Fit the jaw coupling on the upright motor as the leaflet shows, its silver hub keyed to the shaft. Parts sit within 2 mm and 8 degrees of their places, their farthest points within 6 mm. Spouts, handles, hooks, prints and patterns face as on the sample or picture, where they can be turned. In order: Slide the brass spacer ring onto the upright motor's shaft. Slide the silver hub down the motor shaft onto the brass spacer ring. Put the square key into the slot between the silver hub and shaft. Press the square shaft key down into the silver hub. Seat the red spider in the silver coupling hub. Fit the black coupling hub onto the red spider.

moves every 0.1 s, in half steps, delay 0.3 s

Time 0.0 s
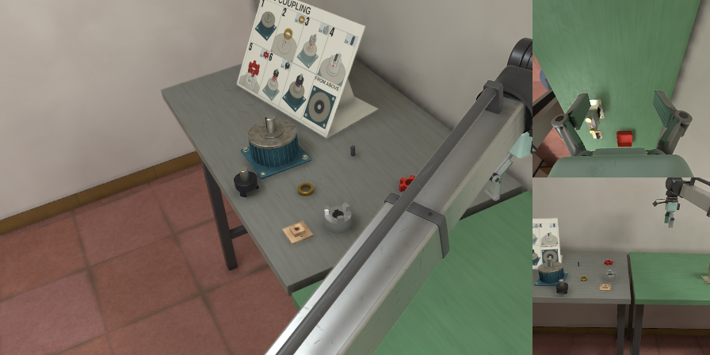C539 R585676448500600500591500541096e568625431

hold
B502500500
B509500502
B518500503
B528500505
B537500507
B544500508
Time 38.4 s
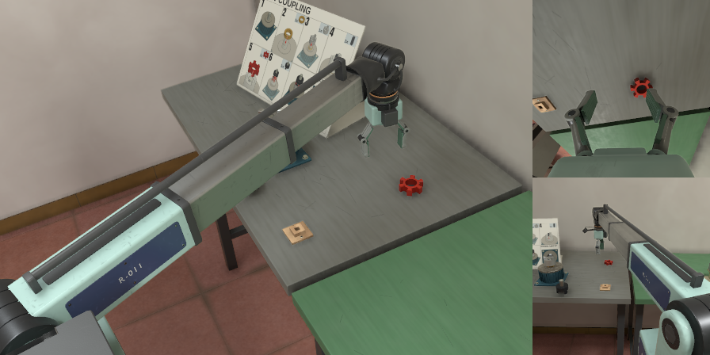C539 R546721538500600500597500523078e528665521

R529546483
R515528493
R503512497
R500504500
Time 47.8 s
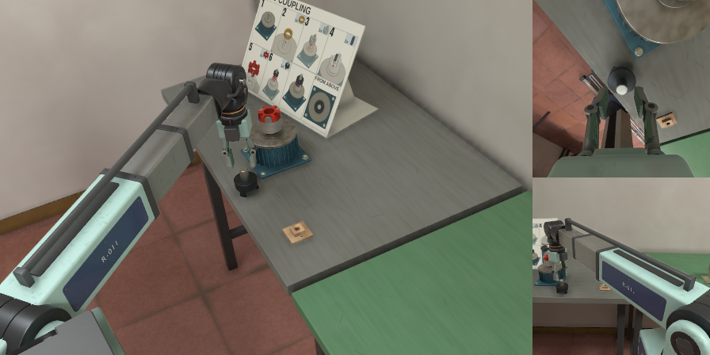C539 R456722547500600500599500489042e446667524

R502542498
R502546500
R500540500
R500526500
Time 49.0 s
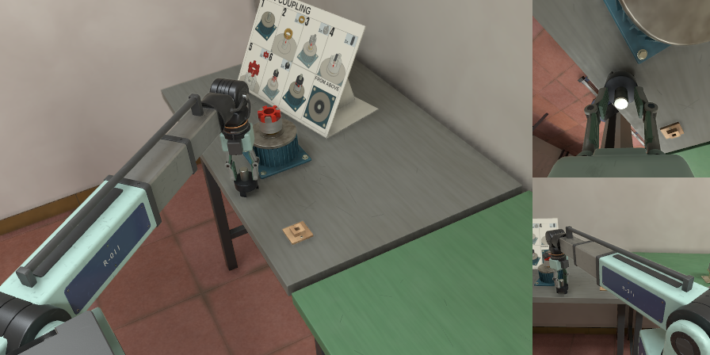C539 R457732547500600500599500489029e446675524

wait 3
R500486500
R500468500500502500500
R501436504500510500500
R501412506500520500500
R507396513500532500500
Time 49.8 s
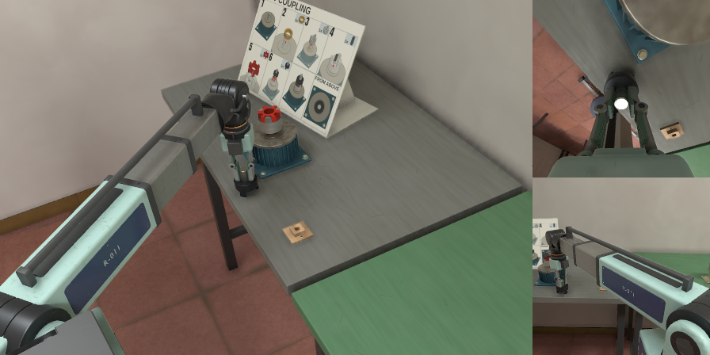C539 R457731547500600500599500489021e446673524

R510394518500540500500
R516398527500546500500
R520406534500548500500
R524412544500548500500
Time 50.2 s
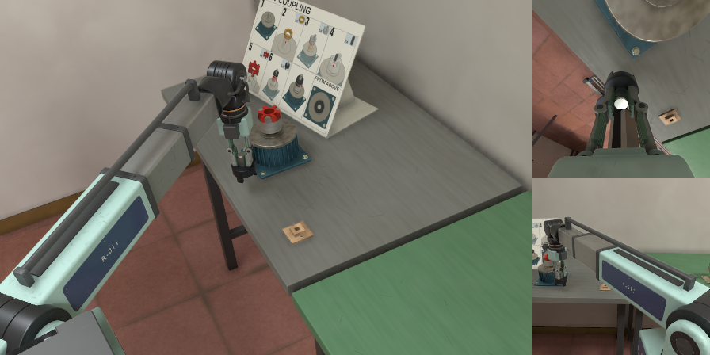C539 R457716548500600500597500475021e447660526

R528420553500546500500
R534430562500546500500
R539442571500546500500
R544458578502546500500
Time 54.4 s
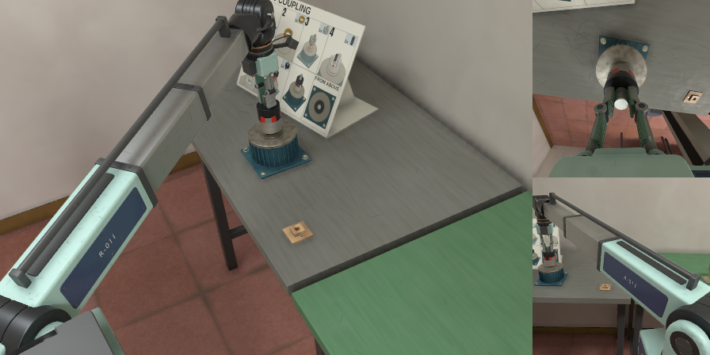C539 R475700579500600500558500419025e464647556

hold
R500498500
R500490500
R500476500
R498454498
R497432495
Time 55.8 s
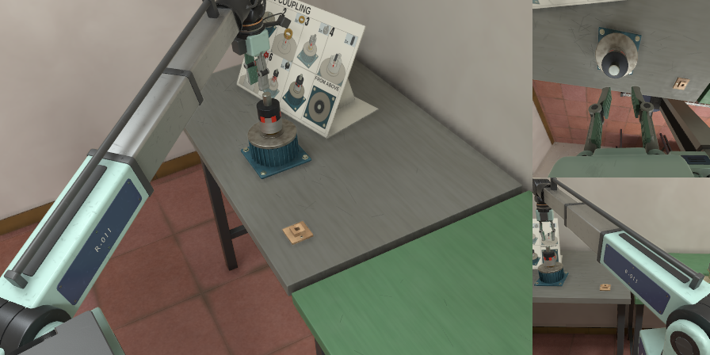C539 R471681570500600501558500419033e460630548

hold
hold
hold
hold
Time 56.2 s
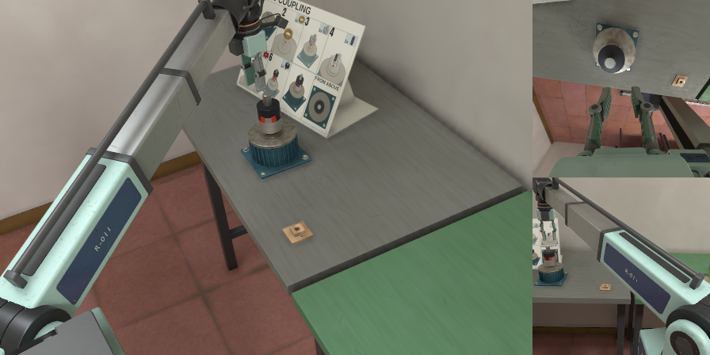C539 R470681569500600500558500419033e459630547

hold
hold
hold
hold
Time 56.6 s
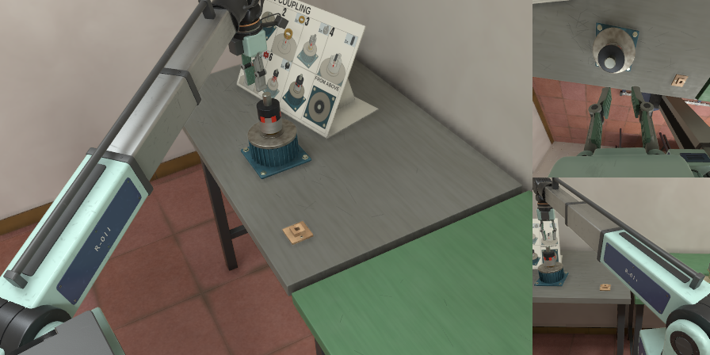C539 R470681569500600500558500419033e459630547

hold
hold
hold
hold
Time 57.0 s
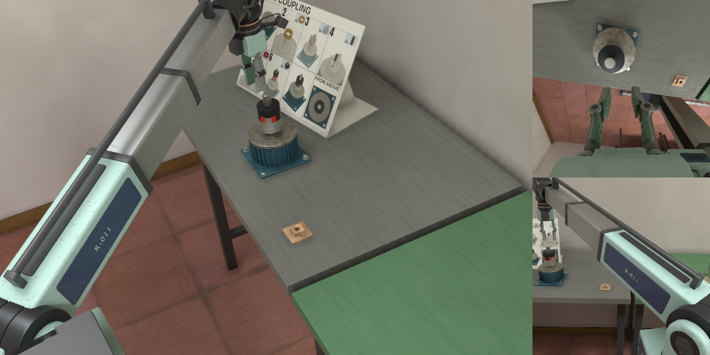C539 R470681569500600500558500419033e459630547

done
